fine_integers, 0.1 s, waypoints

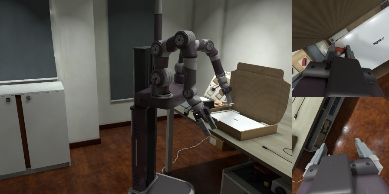R 369 -252 160, 56 -5 -83, -8 -100 1, 93. L 358 472 124, 40 6 -91, 13 -99 0, 34. Base. Camera 595 -1422 662, -44 85 -27, 89 46 1
36917,-25183,15954,29693,-1115,9188,9318,35780,47188,12371,-30386,-2006,-6433,3427,0,0,0

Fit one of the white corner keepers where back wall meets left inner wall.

36899,-25180,15956,29695,-1117,9186,9317,37577,47113,11849,-30435,-1547,-6565,2949,37,-16,-7
